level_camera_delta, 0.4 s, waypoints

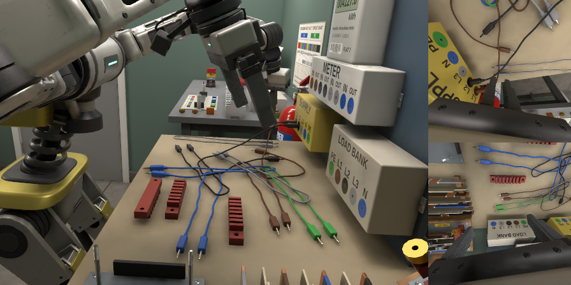R 60 103 473, 41 91 9, -22 0 98, 110. L 165 206 918, 14 96 25, -87 0 50, 16. Base. Camera 334, 1 32 95, 100 -4 0

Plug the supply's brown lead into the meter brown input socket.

R500500500 L499513490481447505495 B500500500
